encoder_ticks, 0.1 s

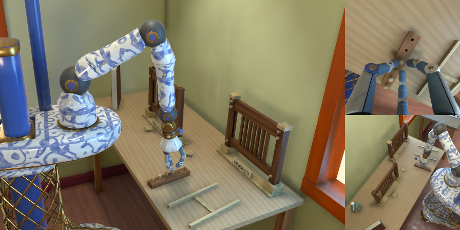R joints 18 51 4 125 3 -3 57, 430 -83 769, 14 2 -99, 25 -97 2, 22, tips 0 -19 147, 17 9 147, -16 9 147. Torso joints 591. Base. Camera -12 -1296 1635, 30 85 -44, 95 -32 4
2258,2623,2096,3468,2078,2019,2695,22,0,-19,147,17,9,147,-16,9,147,591,0,0,2048

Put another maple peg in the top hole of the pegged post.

2256,2639,2095,3462,2079,2008,2695,22,0,-19,147,17,9,147,-17,9,147,591,0,0,2048
